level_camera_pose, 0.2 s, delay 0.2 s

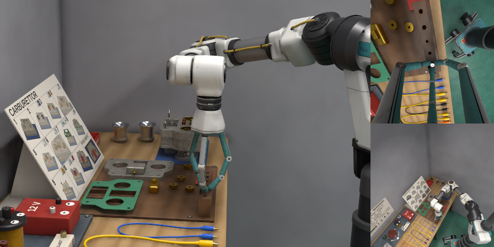R 64 583 1435, 0 100 0, 70 0 -71, 10, tips 0 -11 200, 10 6 199, -9 6 200. Base. Camera 644, 1 28 96, 100 -2 0
R516646609500600500570500429010t500500500i500500500m500500500 B500500500

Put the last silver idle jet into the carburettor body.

R516644609500600500570500429000t500511496i487493495m514492495
